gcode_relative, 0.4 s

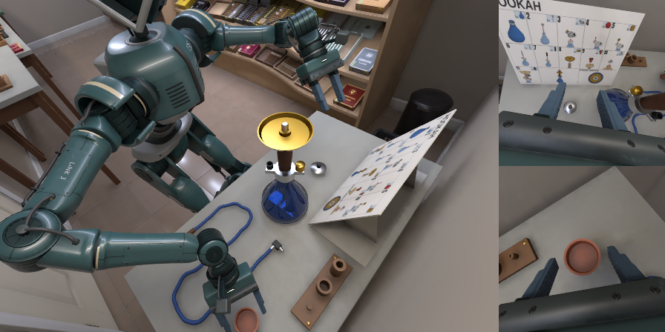R 470 -482 74, 41 -39 -82, -69 -73 0, 80. L 548 44 315, 52 -37 -77, -58 -82 1, 50. Base. Camera 575 -519 722, -31 55 -77, 93 36 -11

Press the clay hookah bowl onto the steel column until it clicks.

T1 G91 G1 X4.1 Y-4.5 Z-9.3
